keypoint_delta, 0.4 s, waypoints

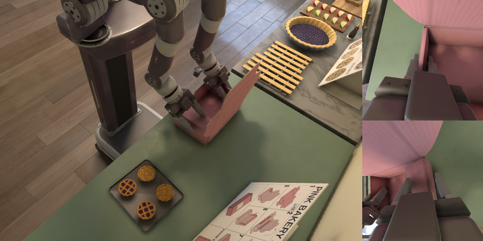R 108 795 572, 64 72 -28, -62 26 -74, 61. L 250 842 742, 59 75 -31, -64 20 -74, 24. Base. Camera 876, 6 81 58, 100 -7 0

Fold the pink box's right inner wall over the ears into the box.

R504529504472518466500491500 L499511500508495503501496496 B500500500
